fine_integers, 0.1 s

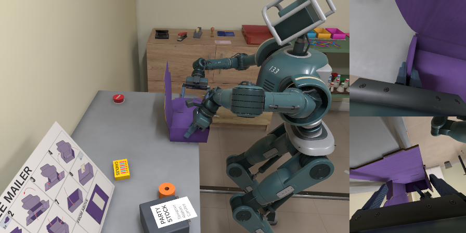R 419 -145 36, 11 82 -57, -99 13 0, 110. L 443 152 43, 54 2 -84, 3 -100 0, 9. Base. Camera 435 1119 739, 5 -84 -54, -100 -7 1
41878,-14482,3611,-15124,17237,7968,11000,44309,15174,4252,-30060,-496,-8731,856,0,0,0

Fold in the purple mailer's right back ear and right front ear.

43822,-12050,3612,-16384,16376,8630,11000,44319,15227,3860,-30093,-483,-8637,402,-4,17,0
